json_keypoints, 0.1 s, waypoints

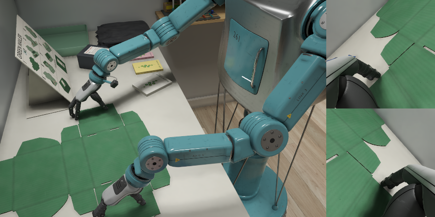R 629 -235 16, -7 0 -100, 100 -1 -7, 96, tips 15 -12 123, 21 106 124, 4 114 123. L 631 225 16, -7 0 -100, -100 0 7, 96, tips 15 12 123, 21 -106 124, 4 -115 123. Base. Camera 683 679 722, -29 -73 -62, -93 37 -1
{"right": {"points": [637.2, -234.5, 135.9, 571.0, -234.4, 20.3, 686.8, -235.4, 12.2], "thumb": [15.0, -12.0, 123.1], "index": [21.2, 105.9, 124.2], "middle": [3.6, 114.1, 123.0]}, "left": {"points": [639.2, 224.8, 135.8, 572.8, 225.2, 20.2, 688.5, 225.1, 12.1], "thumb": [15.1, 12.0, 123.1], "index": [21.2, -105.8, 124.2], "middle": [3.8, -114.6, 122.8]}, "base": [0.0, 0.0, 0.000]}

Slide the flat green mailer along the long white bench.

{"right": {"points": [591.5, -227.0, 129.7, 523.9, -226.8, 15.9, 634.9, -227.8, 4.7], "index": [21.2, 105.6, 124.3], "middle": [4.7, 102.3, 126.0]}, "left": {"points": [601.2, 233.2, 128.4, 532.6, 233.4, 15.0, 644.4, 233.4, 3.1], "index": [21.2, -105.7, 124.2], "middle": [4.1, -102.8, 126.9]}, "base": [-0.3, -0.6, 0.000]}
